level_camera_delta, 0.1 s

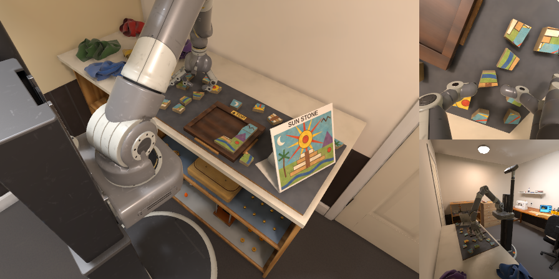R -36 700 943, -4 100 1, -97 -5 23, 42, tips 0 -34 158, 30 123 158, 0 31 160, -30 122 160. Base. Camera 1570, 2 74 67, 100 -3 0

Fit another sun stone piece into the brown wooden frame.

R500503500500500500499t500500500i500501499m500500500r500504496 B500500500
